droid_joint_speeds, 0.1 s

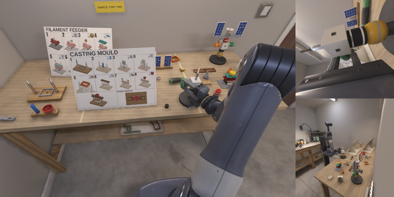R joints 34 43 109 114 80 114, 550 -86 1028, 86 51 4, 5 0 -100, 35. Torso joints 484. Base. Head -5 47. Camera 20 146 1510, 68 -6 -73, -9 -100 0

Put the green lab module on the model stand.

[0.00, 0.00, 0.00, 0.00, 0.00, 0.00, 0.62, 0.000, 0.000, 0.000, 0.00, 0.00, 0.00]
